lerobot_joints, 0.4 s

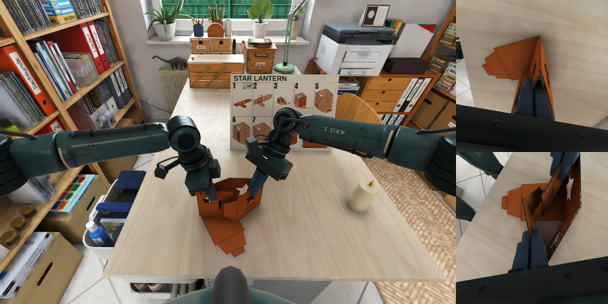R joints 80 27 -95 76 -64 77 91, 465 -63 105, -35 39 -85, 75 66 0, 2. L joints 79 30 -90 98 85 -73 158, 449 47 106, 0 -24 -97, 100 0 0, 1. Torso joints 355. Base. Camera 113 1 551, 76 1 -66, 1 -100 0
{"right_j1.pos": 80.4, "right_j2.pos": 27.4, "right_j3.pos": -94.6, "right_j4.pos": 75.8, "right_j5.pos": -64.3, "right_j6.pos": 76.9, "right_j7.pos": 91.3, "right_grip.pos": 2, "left_j1.pos": 78.8, "left_j2.pos": 30.2, "left_j3.pos": -90.5, "left_j4.pos": 98.5, "left_j5.pos": 84.7, "left_j6.pos": -72.6, "left_j7.pos": 157.5, "left_grip.pos": 1, "t1.pos": 354.5, "forward.pos": 0.0, "left.pos": 0.0, "turn_left.pos": 0.0}

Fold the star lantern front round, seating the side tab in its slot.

{"right_j1.pos": 80.4, "right_j2.pos": 24.8, "right_j3.pos": -94.3, "right_j4.pos": 71.6, "right_j5.pos": -63.8, "right_j6.pos": 78.0, "right_j7.pos": 89.7, "right_grip.pos": 0, "left_j1.pos": 78.9, "left_j2.pos": 29.8, "left_j3.pos": -90.6, "left_j4.pos": 98.3, "left_j5.pos": 84.6, "left_j6.pos": -72.8, "left_j7.pos": 157.6, "left_grip.pos": 0, "t1.pos": 354.4, "forward.pos": 0.1, "left.pos": -0.2, "turn_left.pos": 0.0}
